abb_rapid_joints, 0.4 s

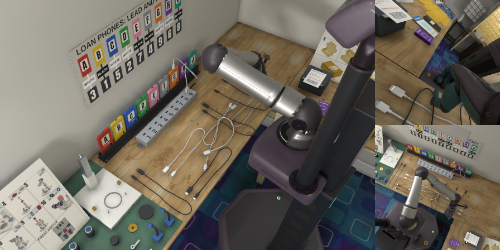R joints -14 73 -60 106 -142 -63 -71, 304 -243 44, 0 0 -100, -99 -15 0, 10, tips 18 29 106, 18 65 108, 7 43 74, -10 40 66, -22 39 59. Torso joints 686. Base. Camera -175 811 1168, 45 -47 -76, -72 -69 0
MoveAbsJ [-14.0,73.3,-59.9,106.1,-142.2,-62.6,-71.2], vmax, fine, tool0;
g_MoveTo 9.6;
Set_thumb [17.7,29.3,106.4];
Set_index [17.9,64.6,107.9];
Set_middle [6.6,43.1,73.9];
Set_ring [-10.0,39.9,65.8];
Set_little [-21.6,38.8,59.4];
Set_torso [685.6];
Set_base [0.0,0.0,0.0];

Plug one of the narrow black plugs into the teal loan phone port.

MoveAbsJ [-16.5,69.0,-60.5,107.5,-142.6,-59.7,-75.7], vmax, fine, tool0;
g_MoveTo 10.9;
Set_thumb [17.7,28.3,106.4];
Set_index [17.5,64.9,108.0];
Set_middle [6.6,43.0,73.9];
Set_ring [-10.0,39.9,65.9];
Set_little [-21.4,38.9,59.5];
